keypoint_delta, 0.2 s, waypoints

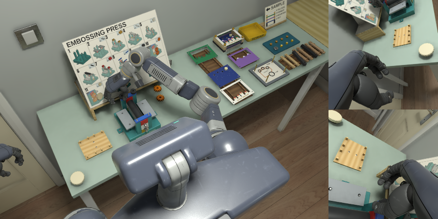R -198 981 766, 0 100 0, -96 0 -28, 33, tips 15 21 125, 24 69 125, 6 69 125, -10 40 66, -21 39 59. L -521 921 425, 0 100 0, -48 0 -88, 33, tips 15 -23 124, 24 -71 126, 6 -71 126, -10 -40 66, -22 -39 59. Base. Camera 1124, 0 81 59, 100 0 0

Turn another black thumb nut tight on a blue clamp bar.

R479500502495501498503500501t500505499i500500500m500500500r500500500l500500500 L499500500498501495503501503t500500500i501500500m500500500r500500500l500500500 B500500500
